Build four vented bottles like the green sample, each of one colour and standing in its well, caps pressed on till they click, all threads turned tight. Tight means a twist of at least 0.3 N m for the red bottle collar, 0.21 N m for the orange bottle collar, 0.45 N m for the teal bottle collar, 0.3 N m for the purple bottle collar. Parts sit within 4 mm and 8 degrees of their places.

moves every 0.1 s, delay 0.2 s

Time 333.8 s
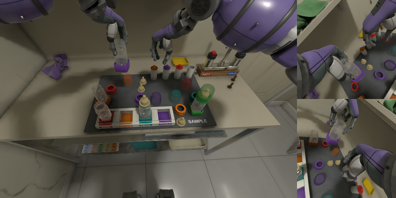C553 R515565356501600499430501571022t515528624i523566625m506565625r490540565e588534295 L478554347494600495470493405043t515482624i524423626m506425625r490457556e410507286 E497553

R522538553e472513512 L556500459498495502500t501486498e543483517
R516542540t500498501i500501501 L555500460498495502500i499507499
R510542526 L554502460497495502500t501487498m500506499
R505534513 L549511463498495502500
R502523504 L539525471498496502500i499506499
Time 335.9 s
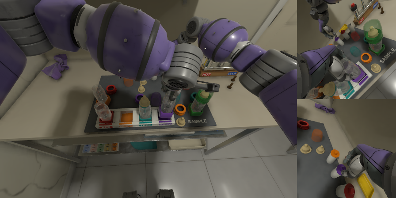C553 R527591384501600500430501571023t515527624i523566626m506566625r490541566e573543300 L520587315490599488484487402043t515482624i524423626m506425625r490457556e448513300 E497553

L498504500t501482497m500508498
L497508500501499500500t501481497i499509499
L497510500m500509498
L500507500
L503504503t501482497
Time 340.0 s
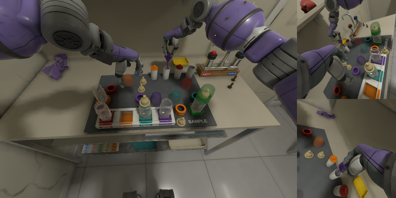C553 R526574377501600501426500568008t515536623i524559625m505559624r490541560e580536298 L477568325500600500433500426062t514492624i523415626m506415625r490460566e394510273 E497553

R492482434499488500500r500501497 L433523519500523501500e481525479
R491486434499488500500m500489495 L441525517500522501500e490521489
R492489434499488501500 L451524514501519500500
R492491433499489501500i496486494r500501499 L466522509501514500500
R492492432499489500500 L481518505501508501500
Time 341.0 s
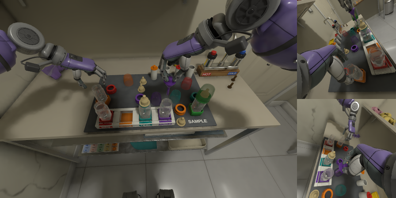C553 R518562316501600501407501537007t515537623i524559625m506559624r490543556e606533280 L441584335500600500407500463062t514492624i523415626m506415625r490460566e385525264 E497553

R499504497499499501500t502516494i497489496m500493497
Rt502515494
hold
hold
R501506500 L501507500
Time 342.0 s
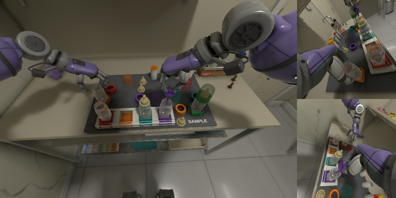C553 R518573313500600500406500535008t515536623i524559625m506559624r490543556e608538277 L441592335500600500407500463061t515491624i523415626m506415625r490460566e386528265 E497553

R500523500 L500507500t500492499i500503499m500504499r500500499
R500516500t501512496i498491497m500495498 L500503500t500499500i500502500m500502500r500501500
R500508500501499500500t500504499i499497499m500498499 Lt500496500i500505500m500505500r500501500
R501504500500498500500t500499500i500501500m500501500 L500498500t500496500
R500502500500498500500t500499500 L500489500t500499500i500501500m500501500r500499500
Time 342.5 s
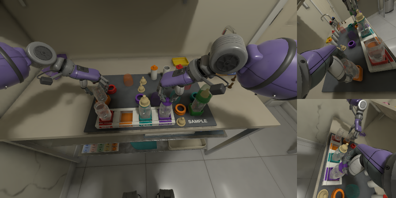C553 R518584313500600500406500535009t515535623i524560625m506559624r490543556e608543275 L441597335500600500407500463048t515485624i523422625m506422625r490460566e386529265 E497553

R500499500t500501500 L501477500500499501500t501487498i500505499m500505498r500499498
R500489500500501500500t500500499m500501500 L504460498499497501500t502476495i499510498m500510497r500500497
R502479503500503500500t500497500i500504500m500504500 L508444496498495502500t502470492i499514497m500514496r500500497e499475497
R506471517500507500500t500496500i500505500m500505500 L515437491497494502500r500500497e499470496
R512469534500512500500t500496500m500504500 L524438485497494503500t502472493i499515497m499515496r500500497e503469498
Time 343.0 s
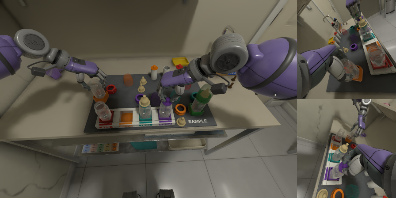C553 R519580314500600500406500535013t515533623i524562625m506561624r490543556e608542275 L443582334499600499409498459043t515482624i524424625m506424625r490460563e385524264 E497553

R519480550500515500500t500497500r500498504 L535449478497494503500t502474494i498514498r500500497
R523491562501516500500m500501501r500497506e492493511 L544459474497494503500t502476495i498512498m500513497r500499497
R525505566500517499500t500499501r500498508 L551484469497494502500t502478496i499510499m500510498r500499497
R526511568500518499500t500499501 L553506468497494502500t501481497i499509499m500509498r500499497
R525516567501518500500r500500504 L544532472497494502500t501484497i499508499m500508498r500499498e515494518
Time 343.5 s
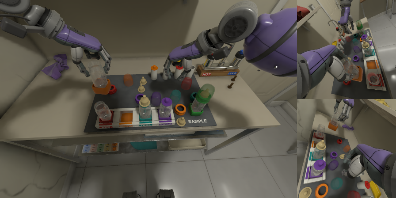C553 R528572339500600500418500557022t515529624i524566625m506566625r490540562e605537281 L461558323493600494414491450043t515482624i524424625m506424625r490459558e388510265 E497553

R525520567501517500500 L533549480497494502500t501486497i499507499m500507498e515501520
R525524565501517499500 L520554488498495502500t501487498i499506499r500499499
R523525563501517499500 L511548493498496501500r500499499
R520524553501515499500 L504534498499497501500t501484497i499508499m500508498
R516523543501512499500 L501523499t501482497i499509499m500509498
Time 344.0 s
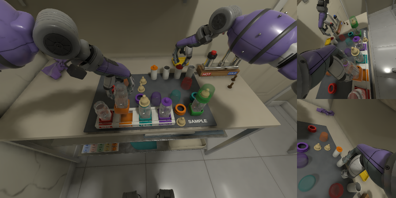C553 R540581372500600499438501579023t515528624i524566625m506566625r490540566e593540290 L476579313490599489419485443044t515483624i523424625m506424625r490457556e394512274 E497553

R510520526502508499500 L500511500t501481497
R505517512
R502511503
R501504501500501500500 Lt501483497
Lt501484497i499508498m500508498
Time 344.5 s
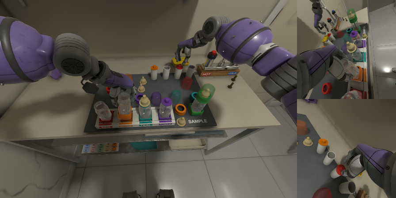C553 R545590384500600500448500586023t515528624i524566625m506566625r490540566e584543295 L476586313489599489420485442044t515482625i523424626m506424625r490457556e395515275 E497553

R500500500500500500500 Lt501485497
hold
R500501500 Lt501484497
L500501500t501481497i499509499m500509498
L499505500t502480496m500510498
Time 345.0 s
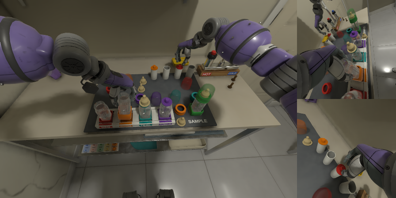C553 R545590384500600500449500586023t515528624i524566625m506566625r490540566e584543295 L476586313490599489420485442044t515483624i523424625m506424625r490457556e395515275 E497553

L499509499i499510499
L499509499
L500507500t501482496i499509498m500509497
L503504504e505498505
Re501496500 L505503506t501483497i499508499m500508498
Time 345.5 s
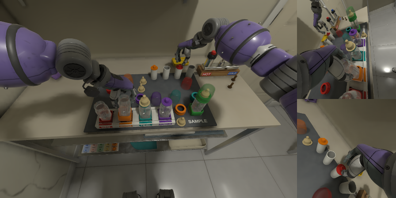C553 R545590384500600500449500586023t515528624i524566625m506566625r490540566e584543295 L476589313490599489420485442043t515483624i523424625m506424625r490457556e395517276 E497553

L503503503502499499500t501482497m500508498
L499505499503499497500t501480497i499509499m500509498
L495508494505500495500
L493510492507501493500t501481496
L493510492507500494500t501482497i499508499m500508498
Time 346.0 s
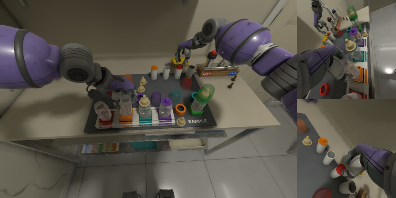C553 R545591385500600500449500586023t515528624i524566625m506566625r490540566e584543295 L476592313493599492420489441044t515483625i523425626m506425625r490457556e394518275 E497553

L494509493506500495500t501483497i499507499
Lt500484497
Lt500485497m500507498
hold
L500501500
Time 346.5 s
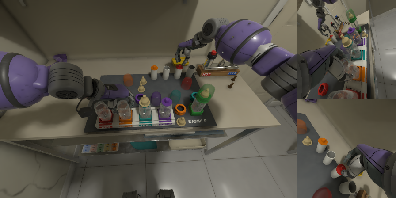C553 R545590384500600500449500586023t515528624i524566625m506566625r490540566e584542295 L474595311500600500420500441044t515483624i523424626m506424625r490457556e389523269 E497553

Lt501488498i500505499m500506498
R500505500 L499501500500499500500t500496500i500502500m500502500
R499511501 L499501500500498500500t500501500i500499500m500499500
R499513501 L500501500500498500500t500501500i500499500m500499500
R499511500t500503500i499497500m500497500 L500499500t500502500i500498500m500498500
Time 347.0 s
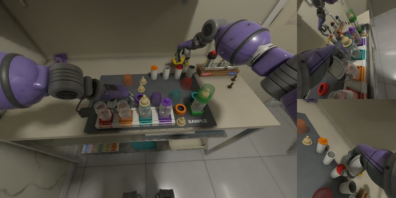C553 R545593385500600500449500586023t515528624i524566625m506566625r490540566e584543295 L474595311500600500420500440046t515484624i524423626m506423626r490457556e389523269 E497553

R500507500t500505500i499495500m500495500 L500490500t500502500i500497500m500498500
R500504500t500505500i500495500m500495500 L500478501t500505500i500494500m500494500r500501502
Rt500505500i500495500m500495500 L500460505t500505500i500494500m500494500r500501505
R500499500t500505500i500495500m500496500e500499500 L500445512t501496500i500504500m500504500r500502510e501471496
R500491500t501507498i499497499m500497498 L500443528t501488500i500512500m500512500r500502508e508471503
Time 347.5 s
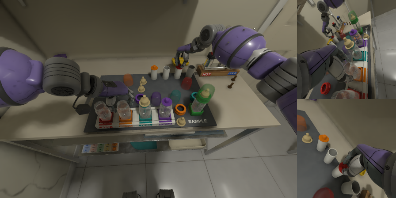C553 R545596385500600500449500586013t515533625i524561625m506560626r490540566e583545295 L474587312500600500421500439057t514489624i524417626m506417625r490458558e388519268 E497553

R500479500t502518493i499493497m500492496r500500497 L501448544t500487500m500512500e513476511
R500465500t503524490i498490496m499489494 L501461555t500489500i500508500m500508500e520484520
R498455499t502521491m499490495r500500497 L500468562t500497500i500506500m500506500
R489457491t502521491i497486494r500500497 L500479566t500497500i500505500
R477466481i497483493m500494497 L500489566t500497499i500503499m500502499
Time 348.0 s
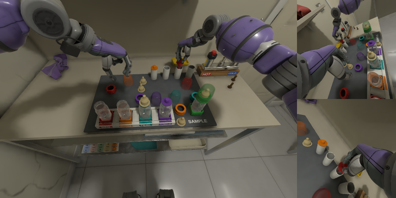C553 R545583384500600500449500586006t516538623i524562626m505555623r490540563e585539296 L474563334500600500421500439029t515475625i524431626m506431626r490460566e396508274 E497553

R463476470t502521491i496480492m500495498r500500497 L500500559t501489497i499506498m500505498r500499498e532508529
R452480462t503521491i496479492m500497500r500501497 L500509549t500499500i500501500m500501500r500500501e530510525
R446484457 L499515531t500495499i500503499m500503499r500500499
R445487455 L498516516t499504502i500497501m500498501r500500501
R445489456t503518492i495485494m501498499r500501498e491494506 L498509505501499500500t500503501
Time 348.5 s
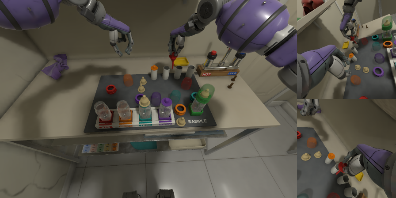C553 R525570369501600500449500586003t514539623i526562626m505552623r490541558e588535294 L474563360500600499420500439018t515469623i524436625m506436625r490460566e410513288 E497553

R444490455t504516494i495486495m501499500e485493509
R446492456t504514495i496487495m501500500e480493511 L500501500
R446493456t503512496m500501501r500501499
R446493457t502512496i497486495m500502501
R444493456t501511496m500503501
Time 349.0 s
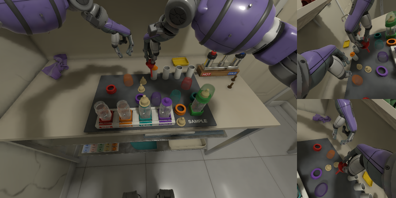C553 R498565347501600500449500586004t516539623i525563626m506552623r490542556e580532299 L474565362500600500421500439023t515472624i523434625m506434625r490460566e411514288 E497553

R444494455
R445496455i497485495
R445497455t502512495i496482493m501502501e448492509
R446498457t502513495i496481493m501501501e445491505
R454499463e451493501
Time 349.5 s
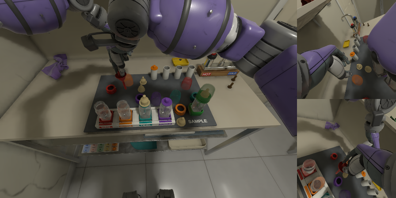C553 R469562323500600500449500586004t515539623i525563626m506553623r490543556e556530305 L474565362500600500421500439023t515472624i523434625m506434625r490460566e411514288 E497553

R461500468t502515495m500501501
R475504479i496484494
R486506488t502514495m500502501
R495505496t503513495
Rt503511496i496485495m501503502
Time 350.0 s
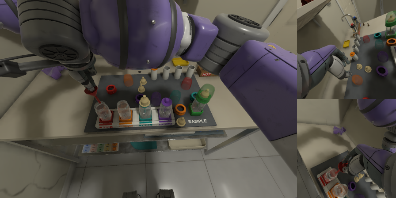C553 R452564310501600500449500586004t515539623i526562626m506553623r490543556e538529305 L474565362500600500421500439023t515472624i523434625m506434625r490460566e411515289 E497553

Rt503510496i496486495
R500500500
Rt502509497i496487496m500504502
R501500500501500501500
R502501499502500502500
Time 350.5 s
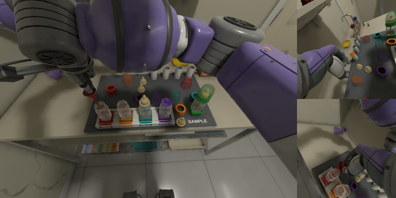C553 R452564310500600500449500586004t516538623i525563626m506553624r490543556e538529305 L474565362500600500421500439023t515472624i523434625m506434625r490460566e411515288 E497553

R503501499504500503500i497486495
R504501499504500504500
R504501499504500504500
R503502499503500503500
R501505499
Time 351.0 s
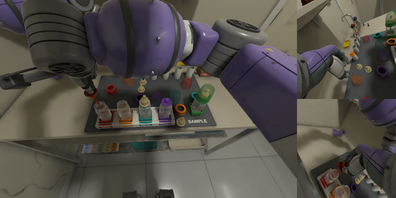C553 R453565309495600506449492586004t516539623i525563626m506553624r490543556e541530305 L474565362500600500421500439023t515472624i523434625m506434625r490460566e411515288 E497553

R500511500
R500523500
R500532500e503516499
R500534500e503517499
R500530500e504515499
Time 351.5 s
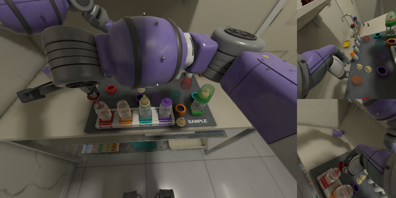C553 R454573309494600507449491586004t516539623i525563626m506553624r490543556e542535305 L474565362500600500421500439023t515472624i523434625m506434625r490460566e411515288 E497553

R501523500
R500515500t501506498i498490497m501503501
R500509500500499500500t500502499i499496499m500501500
R500504500500498500500t500499500i500501500
Rt500499500i500501500m500502501
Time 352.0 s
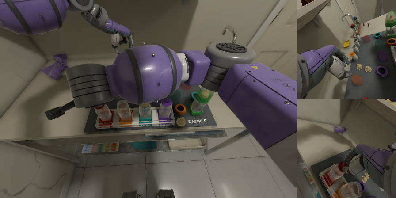C553 R454584309494600507449491585005t516538623i525564626m506553623r490543556e543541304 L474565362500600500421500439023t515472624i523434625m506434625r490460566e411514288 E497553

R500499500
R500490500500501500500t500499500i499500500
R502478500500504500500t500496500i499503499m500506500
R510462500499511500500t500489501i499508499m500517501r500498504
R521452499498519500500t500484501i499513499m500519501r500497506e499473503 L501500501
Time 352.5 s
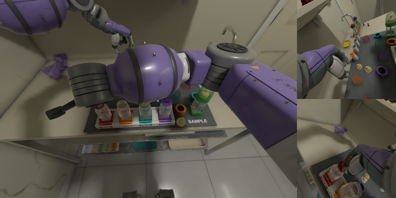C553 R454580309494600507449491586010t516536623i524567626m506555624r490543556e543539305 L474565362500600500421500439023t515472624i523434625m506434625r490460566e411514288 E497553

R539455499497523500500t500486501i500508500m500515501r500498507e513462503 L506500504500498500500
R554468498497525500500i500502500r500500506e529450501 L514503508500496500500
R564486498498525500500i500498500e541449497 L526511515500493500500
R569499498498526500500r500500502e544450491 L537520522500490500500
R570511498497526499500m501500500r500500501e545457487 L543527527500488500500
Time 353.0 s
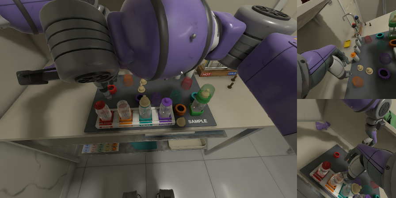C553 R475562308495600506485494599042t515519625i524576626m506576625r490540565e553520305 L480567365500600500424500435023t515472624i523434625m506434625r490460566e416515291 E497553

R570517498497526499500e543470485 L546530528500487500500
R567523498497526499500e539484486 L544531527501487500500
R565529498497526499500e538500488 L541533525501488500500
R563533498497526499500e535513489 L534527521501490500500
R560540498497526498500 L525527515501492501500
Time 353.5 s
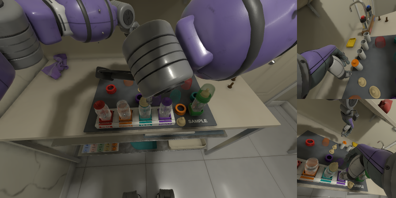C553 R509571307497600503529498596042t515518625i524575626m507576625r490540566e574508299 L501581378501600500440500420024t515472624i523434625m506434625r490460566e443522300 E497553

R554542499498525498500 L513518510501495500500
R548546498499524498500 L505515504
R536545498499521498500e515530495 L500508501501499500500
R524543499499518499500e504525499
R511532500499511499500
